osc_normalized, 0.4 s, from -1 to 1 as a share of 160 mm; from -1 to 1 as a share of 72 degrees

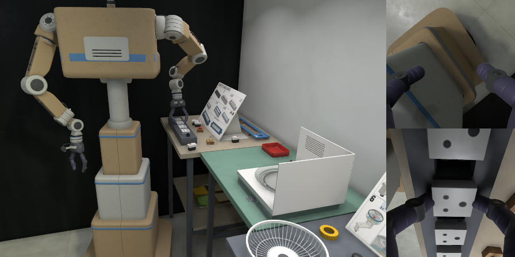R 258 -301 918, -24 -9 -97, 26 -97 2, 37, tips 0 -24 144, 0 30 146. L -56 225 757, -18 -2 -98, 53 84 -11, 58, tips 0 38 146, 0 -37 147. Base. Camera -1364 -357 1454, 94 -2 -34, -1 -100 1

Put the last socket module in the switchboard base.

[0.000, 0.001, 0.026, 0.000, 0.000, 0.000, 0.50, 0.000, -0.235, 0.115, 0.000, 0.340, 0.200, 0.000, -0.001, 0.000, 0.000, 0.000, 0.000, 0.07, 0.000, 0.000, 0.000, 0.000, 0.000, 0.000, 0.000, 0.000, 0.000]
